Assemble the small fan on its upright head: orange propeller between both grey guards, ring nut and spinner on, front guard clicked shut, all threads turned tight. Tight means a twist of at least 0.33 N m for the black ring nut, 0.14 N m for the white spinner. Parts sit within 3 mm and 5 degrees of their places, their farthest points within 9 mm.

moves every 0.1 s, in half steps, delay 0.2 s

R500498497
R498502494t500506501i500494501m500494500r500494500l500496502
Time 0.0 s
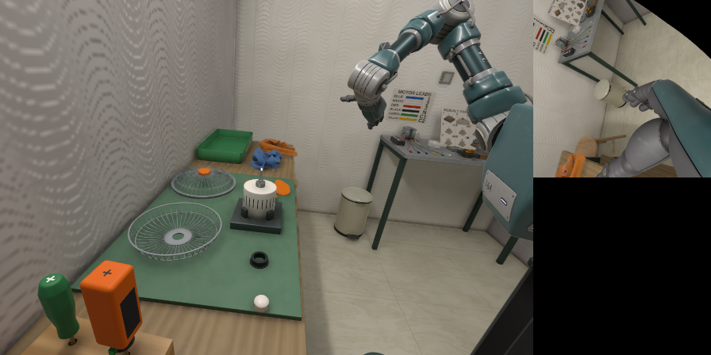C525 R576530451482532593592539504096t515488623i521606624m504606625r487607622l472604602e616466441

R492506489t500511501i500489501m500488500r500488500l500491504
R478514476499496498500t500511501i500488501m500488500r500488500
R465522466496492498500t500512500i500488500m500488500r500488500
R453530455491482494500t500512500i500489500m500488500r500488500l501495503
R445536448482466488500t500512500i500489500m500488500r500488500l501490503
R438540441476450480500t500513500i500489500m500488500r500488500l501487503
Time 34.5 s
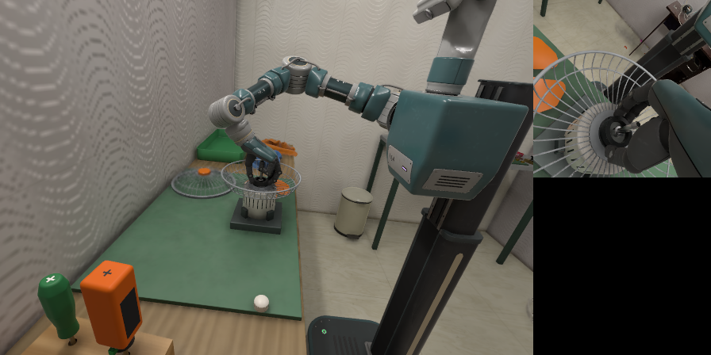C525 R502582414500600500600500494035t515521625i524571626m506571625r490542556l478542551e525510470

R504498499500618500500t501510498
R502498499500616500500m500497499
R503498498498598501500t502509498e554484562
R503498498498576501500i499496499
R503498498498542501500i499495499m500496499
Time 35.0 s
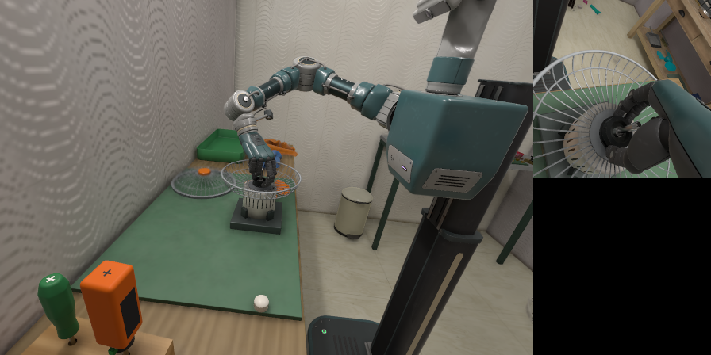C525 R502582414501600500550500414035t514521624i524571626m506572625r490543556l478542551e538508489

Rt503512498m500495499
R502498499500502500500t504514497i499493498m500494498
Rt504515497
hold
R503498498t503515497m500494498
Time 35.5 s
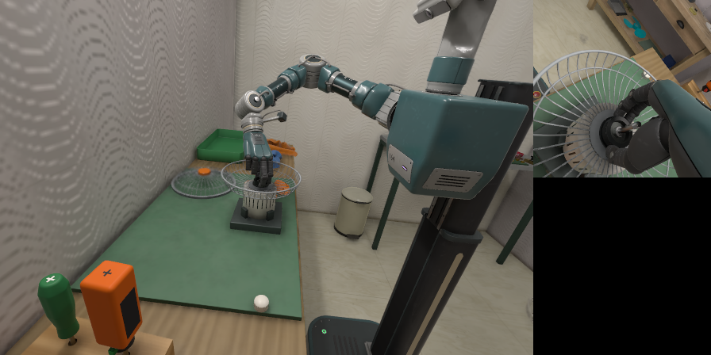C525 R502582414501600500533499406035t515522624i524571625m506572625r490543556l478542551e542506492

Ri499492499m500493498
Rt503516497
R505496496
Ri499492498
Rt502514497i499493498m500494498
Rt502512498i499494499m500495499
R504498499t502511498i499495499m501496499
Rt501506499i500497499m500498499
R503498498500498500500t501500500i500499500m500499500
R503498498500494500500t500499500i500501500m500501500
R503498498500486500500t500498500i500502500m500501500
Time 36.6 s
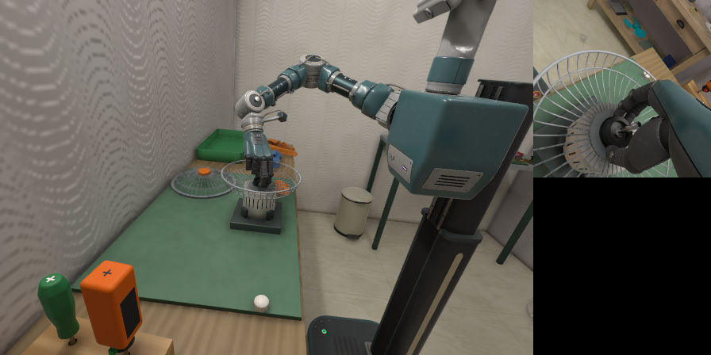C525 R502582414501600500533499406036t514521624i524571625m505572625r490543556l478542551e542506492

R503498498500468500500t500498500i500502500m500502500
R500500497501444502500t500498500i500503500m500503500
R500500497501418502500t501496500i500505500m500505500r500498503l500499503
R502500496503398500500t501497500m500503500r500499503
R502500496502386499500m501502500r500498507l501498506e440510417
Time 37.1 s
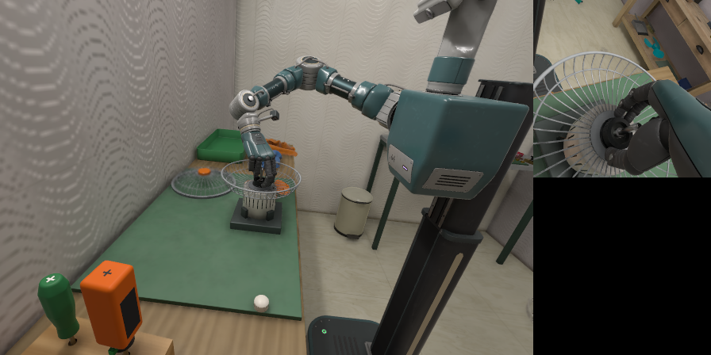C525 R502582415500600500565500424043t514517625i524575626m506576625r490543557l478541551e536509486

R503500498502380499500r500500504
R503500498500380500500r500499503l500500503
R503500498501380502500r500500502l500500502
R503500498501380502500r500500502l500500502e475488434
R502498499504380502500r500500502
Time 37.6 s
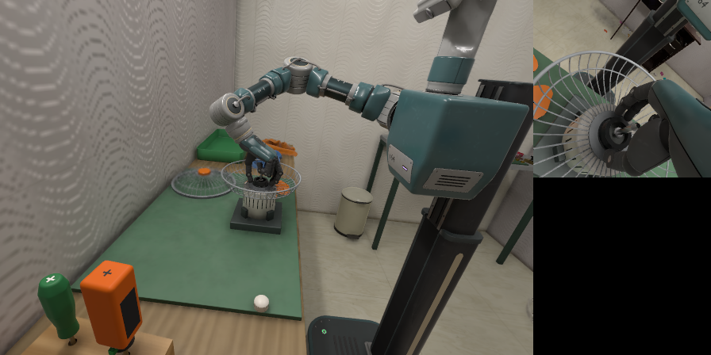C525 R502582414500600499599500515048t515515625i524578625m507578625r490541563l478540557e524510467

R502498499504380502500r500500502e494456447
R502500499501380502500
R502498499501380502500r500499501e508458480
R503500498500380500500
R502498499503380500500
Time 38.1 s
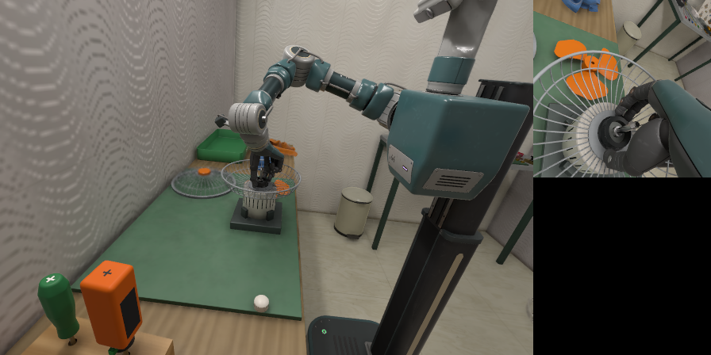C525 R502582414500600500538500593048t515515625i524578625m507578625r490541566l478540559e523502457

R502500499503382500500
R502500499501382502500
R502498496500380500500
R502498496500380500500
R502498499501382502500
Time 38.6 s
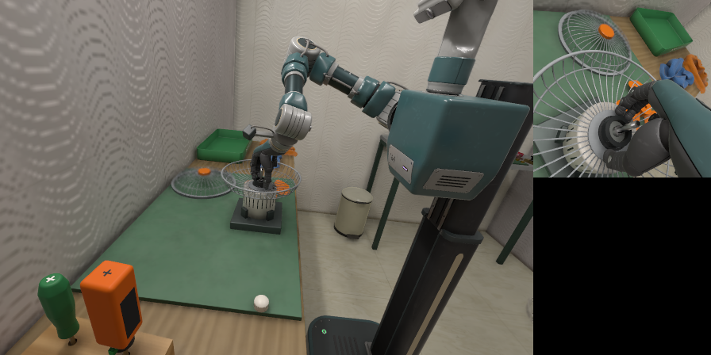C525 R502582414500600500439500579048t515515625i524578625m507578625r490540566l478540559e529496466

R502498499501382502500
R502498499500380500500
R500498500500384500500e579510596
R500498500498392501500
R499498498498402501500
